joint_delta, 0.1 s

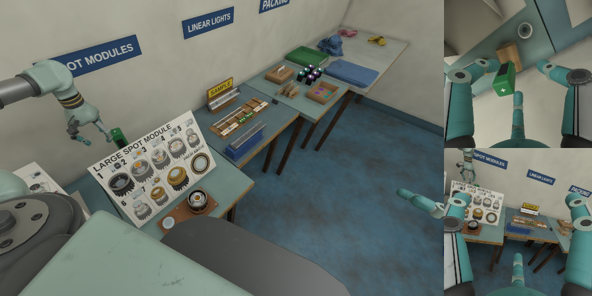R joints 16 29 31 132 -105 102 -131, 386 -218 486, 43 90 -8, 87 -44 -22, 142, tips 0 -82 147, 71 41 147, -71 41 147. L joints 71 92 -82 85 120 -94 -2, 327 649 259, 0 0 -100, -92 39 0, 64, tips 0 40 147, 34 -19 147, -35 -20 147. Torso joints 486. Base. Head 25 50. Camera 94 34 757, 58 27 -77, 42 -91 0

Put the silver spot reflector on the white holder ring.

L495524498529501507361500i500500500m500500500 B500500500
